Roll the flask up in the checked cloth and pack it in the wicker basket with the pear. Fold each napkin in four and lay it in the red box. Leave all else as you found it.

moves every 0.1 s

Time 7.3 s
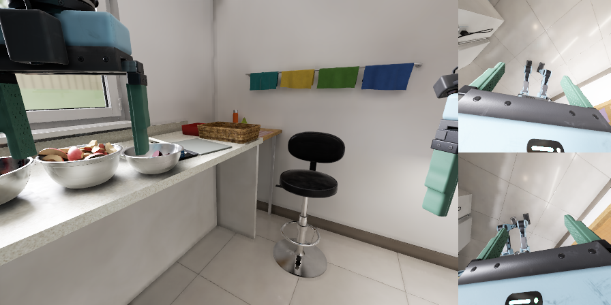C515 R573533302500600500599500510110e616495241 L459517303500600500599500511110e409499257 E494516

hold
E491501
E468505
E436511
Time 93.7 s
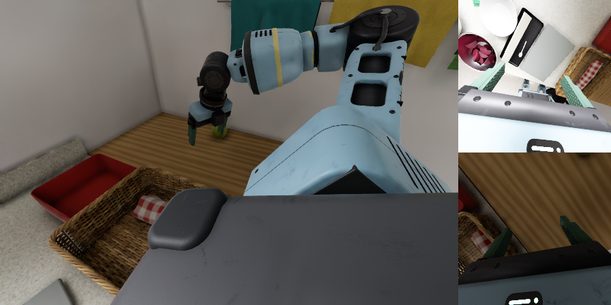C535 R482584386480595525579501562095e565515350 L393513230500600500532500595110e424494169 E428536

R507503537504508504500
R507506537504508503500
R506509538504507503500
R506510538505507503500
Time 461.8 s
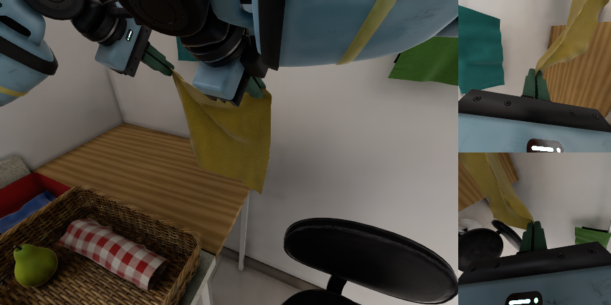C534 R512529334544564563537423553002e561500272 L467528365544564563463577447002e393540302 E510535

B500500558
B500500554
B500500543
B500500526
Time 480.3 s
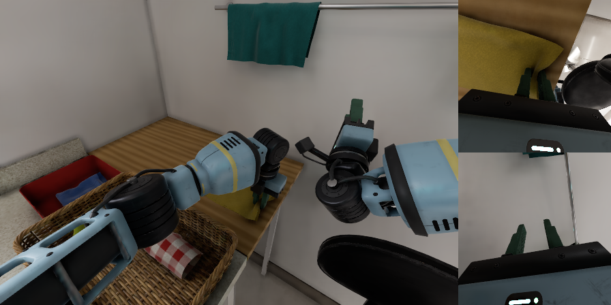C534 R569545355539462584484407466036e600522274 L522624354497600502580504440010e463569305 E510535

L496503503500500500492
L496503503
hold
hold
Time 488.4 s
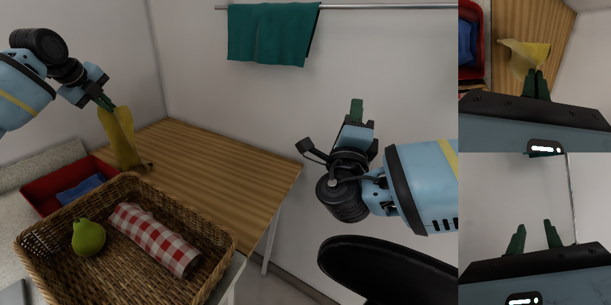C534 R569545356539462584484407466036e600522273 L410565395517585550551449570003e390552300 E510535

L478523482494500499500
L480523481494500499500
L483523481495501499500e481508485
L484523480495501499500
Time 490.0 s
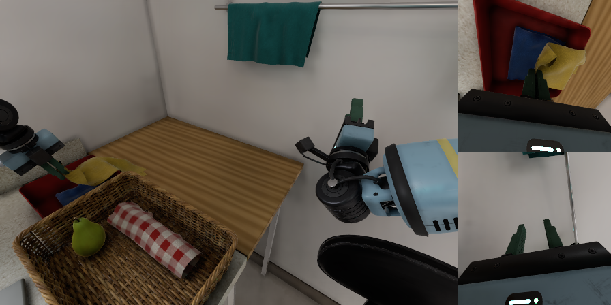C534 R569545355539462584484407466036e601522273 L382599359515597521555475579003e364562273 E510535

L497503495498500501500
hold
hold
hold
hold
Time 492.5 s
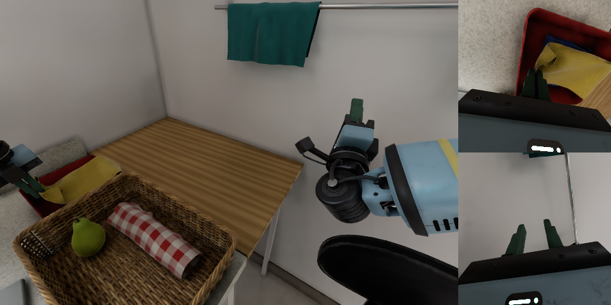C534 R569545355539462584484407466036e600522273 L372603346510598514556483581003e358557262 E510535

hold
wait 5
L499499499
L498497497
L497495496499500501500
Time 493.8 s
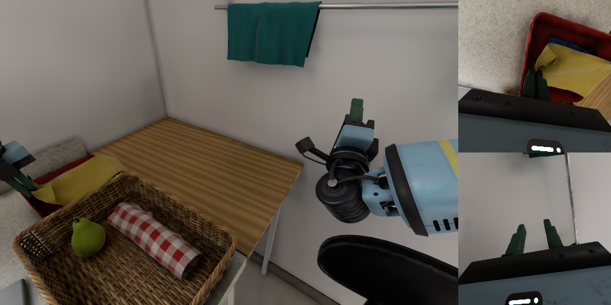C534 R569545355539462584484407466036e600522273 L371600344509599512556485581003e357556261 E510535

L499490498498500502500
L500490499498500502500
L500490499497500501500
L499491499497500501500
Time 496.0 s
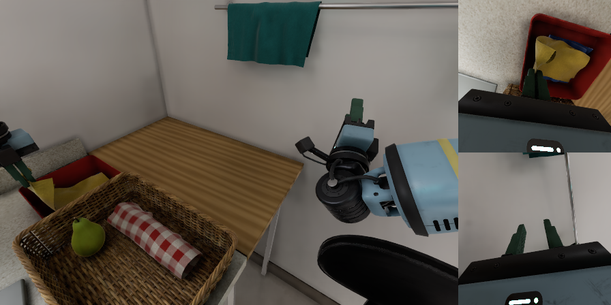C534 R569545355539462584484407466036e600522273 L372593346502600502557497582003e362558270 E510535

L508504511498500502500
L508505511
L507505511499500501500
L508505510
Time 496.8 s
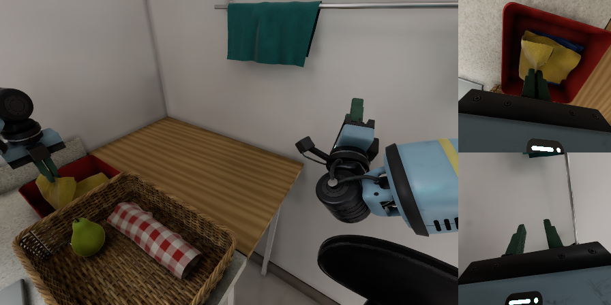C534 R569545355539462584484407466036e601522273 L379598355500600501557499582003e369561280 E510535

L508507510501500499500
L508507510502500499500
L508507510
L508507510502500499500
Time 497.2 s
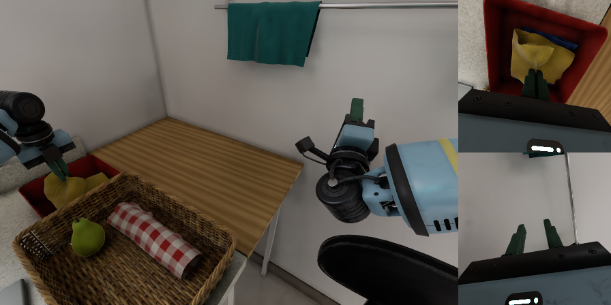C534 R569545355539462584484407466036e601522273 L383601359502600503557497582003e372563283 E510535

L508507510502500498500
L508507511503500498500
L509508511503500498500
L508508510504500497500
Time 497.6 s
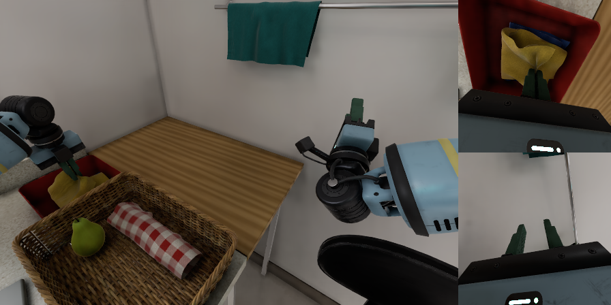C534 R569545355539462584484407466036e601522273 L387604364505600507557491582003e374565285 E510535

L507507509504500497500
L506505507503500498500
L504503504502500499500
hold
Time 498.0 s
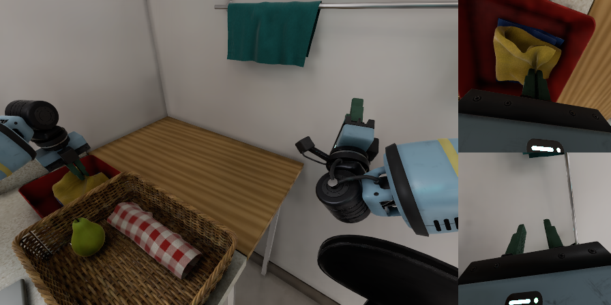C534 R569545355539462584484407466036e601522273 L389606366508599511557487581003e375566285 E510535

L500500501
hold
L500500500
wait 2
L501501500
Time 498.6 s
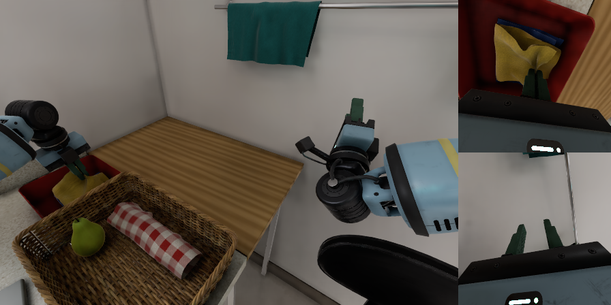C534 R569545355539462584484407466036e601522273 L389606367508599511557486581003e375566285 E510535

L501502501
L502503503
L503505505
L504506505499500501500
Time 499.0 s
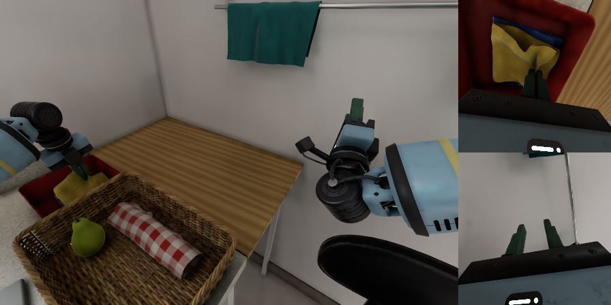C534 R569545355539462584484407466036e601522273 L390608368508599511557487581003e376567286 E510535

L504507504498500501500
L503507504498500501500
L502508504498499502500
L503508504498500502500
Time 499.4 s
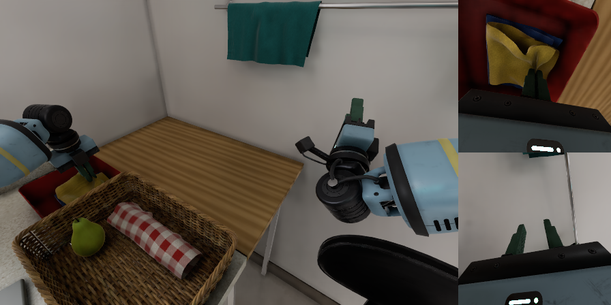C534 R569545355539462584484407466036e601522273 L391611370505600508557491582003e379568289 E510535

L503508503497500502500
L502508502496500503500
L502509502495500503500
L501507501496500503500
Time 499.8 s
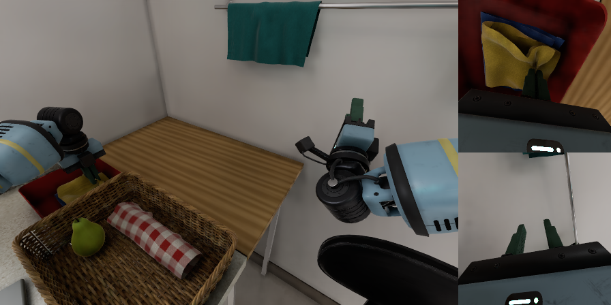C534 R569545355539462584484407466036e601522273 L392615371502600501557498582003e384568293 E510535

L501504501498500502500
L500503500499500501500
hold
L500500500
hold
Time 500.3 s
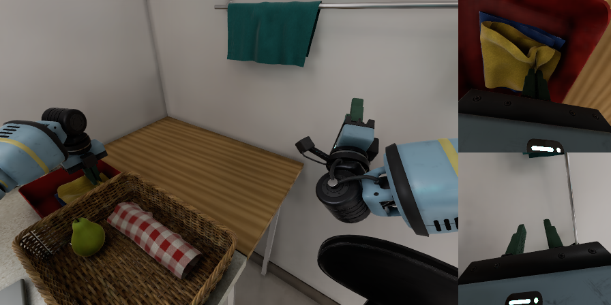C534 R569545355539462584484407466036e601522273 L392616371500600500557500582003e386568294 E510535

L500500500500500500510
L500500500500500500509
L501501500500500500510
hold
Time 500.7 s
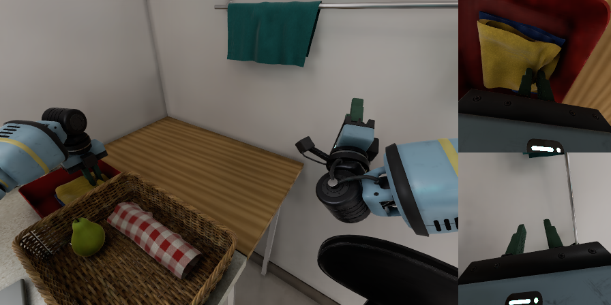C534 R569545355539462584484407466036e601522273 L392616371500600500557500582012e386568294 E510535

L501502501
L501503502
L502503502
L502502503
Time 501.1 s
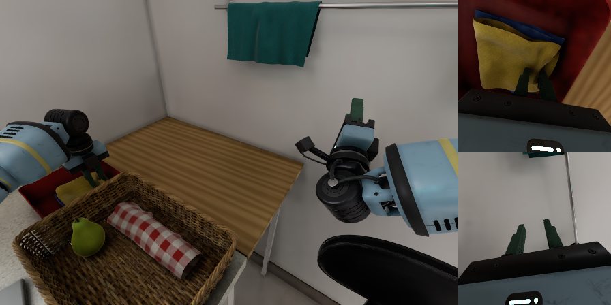C534 R569545355539462584484407466036e601522273 L393617371500600500557500582020e386569295 E510535

L503501504
L503500505
L503499504
L502497503
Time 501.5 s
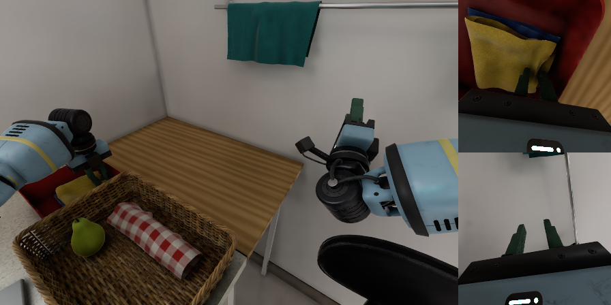C534 R569545355539462584484407466036e600522273 L394617373500600500557500582020e389568296 E510535

L502493503
L501488502
L500483500
L500477499
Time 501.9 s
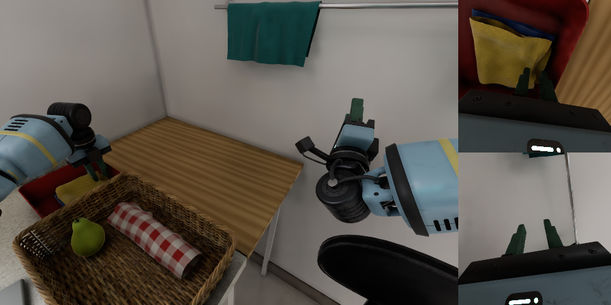C534 R569545355539462584484407466036e600522273 L395612374500600500557500582020e389566297 E510535

L499470499
L499467497e497483501
L499465495
L499474496
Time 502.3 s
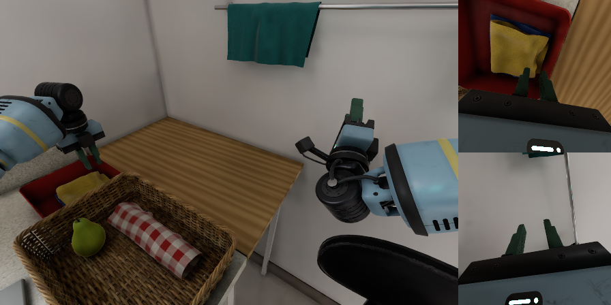C534 R569545356539462584484407466036e600522273 L394598373500600500557500582020e388560298 E510535

L500489498
hold
hold
L500499500
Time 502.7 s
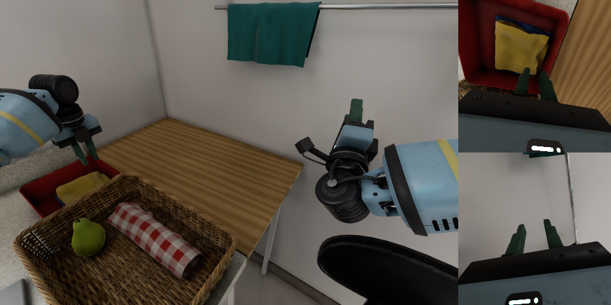C534 R569545355539462584484407466036e600522273 L394596373500600500557500582020e388559298 E510535

L501495498500502501500
L502488495501503502503
L502476489503506502500
L503465485504509503500e483488489
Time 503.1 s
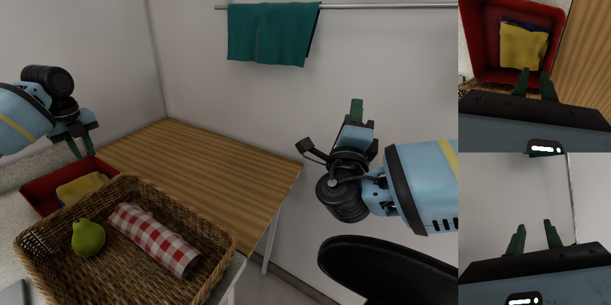C534 R569545355539462584484407466036e600522273 L395590370498600503561499579023e385558296 E510535

L504460483504510504500e482478488
L506461483504511504500e483474487
L505465485504511505500e486475488
L505472487503511505503e490479490
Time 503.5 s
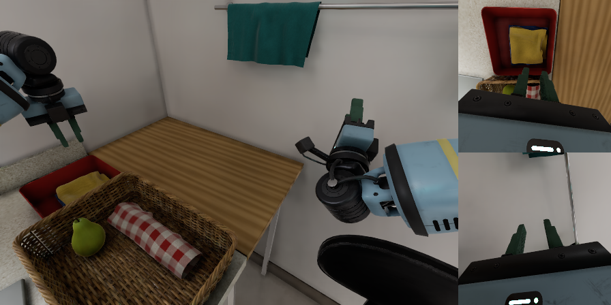C534 R569545355539462584484407466036e600522273 L397571362491599511575499566023e378548290 E510535

L505480491503511504500e493486493
L505485495504511504500
L505490498504511505500
L505490498504512505500
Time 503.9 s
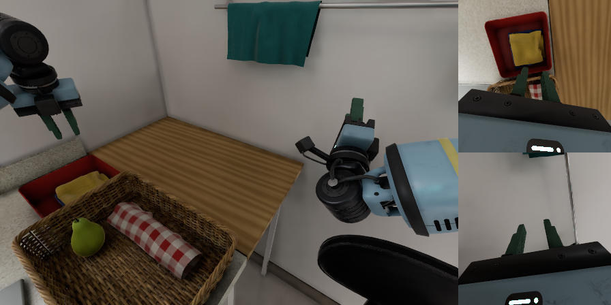C534 R569544355539462584484407466036e601522273 L400565360487597519585502552026e375544287 E510535

L505492498504512506500
L505492498504512506500
L505492499504513506500
L505492499504513506500
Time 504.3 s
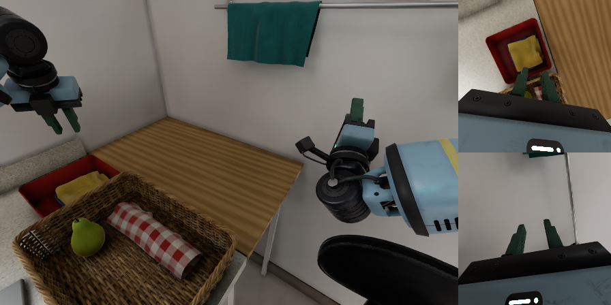C534 R569544355539462584484407466036e601522273 L402562359483595527593506537026e374543286 E510535

L505492499505514507500
L505492499505514507500
L505493499504514506500
L506493500504514507503
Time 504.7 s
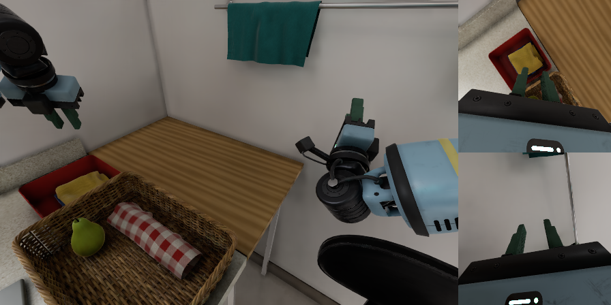C534 R569544355539462584484407466036e601522273 L404558359480590538598515515026e372543284 E510535

L506493500505514507500
L505494500505515507500
L505494500505515507500
L506494500505515508500
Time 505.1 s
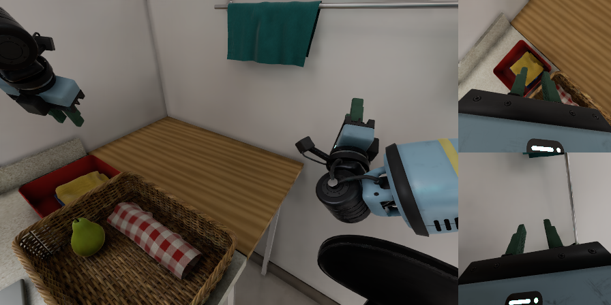C534 R569544355539462584484407466036e601522273 L407555359481584550596526494029e370543282 E510535

L506494500505514508500
L506495501504514508500
L506495501504515508500
L506495501505515508500e493498490
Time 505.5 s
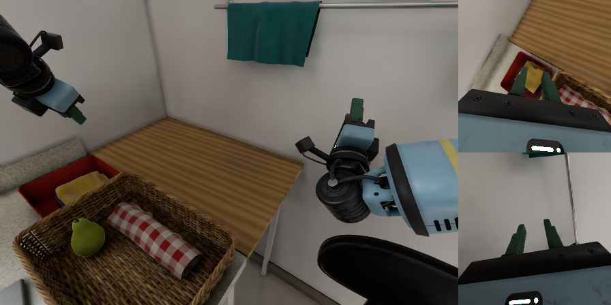C534 R569545355539462584484407466036e601522273 L409553359483578560589538475029e368543279 E510535

L506495501505515507500
L506494501505515507500
L506497501504514508500
L506495501505514508500
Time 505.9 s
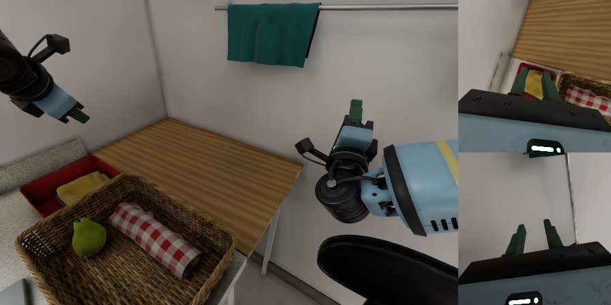C534 R569545356539462584484407466036e600523274 L412551360489572569576550460029e366544276 E510535

L506495501505514508500
L506495501505514508500
L507495502504514508500
L506496502504513508500
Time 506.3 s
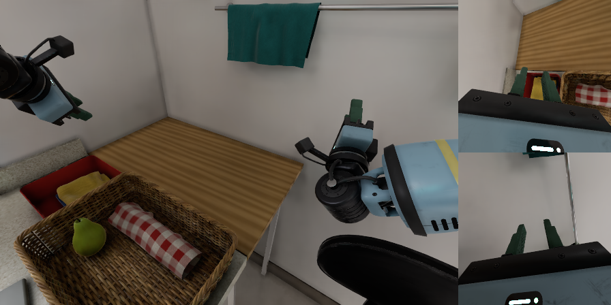C534 R569545356539462584484407466036e600523274 L415549361496566575559562449029e364544274 E510535

L506497502504512508500
L506497502504512508500
L506496502504513507500
L506496502505512507500
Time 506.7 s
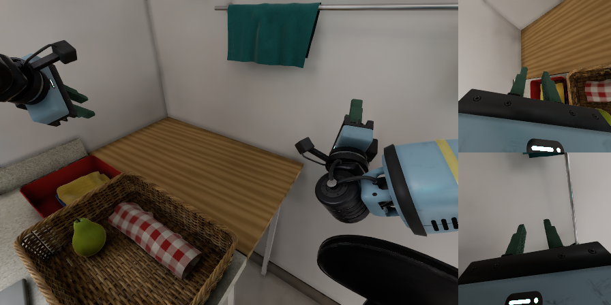C534 R569545356539462584484407466036e600523274 L418547362503561579541572444029e363545272 E510535

L505497502505511508500
L505497502504511508500
L506497502504510507500
L506497502504509507500
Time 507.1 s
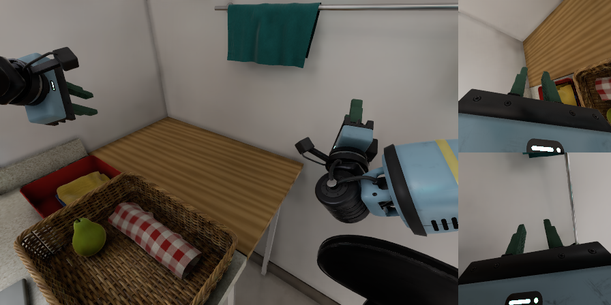C534 R569545356539462584484407466036e600523274 L420546362509556582523579444029e362545270 E510535

L505498503503509507500
L505497503503509507500
L504497503504508507500
L504498503504507506503
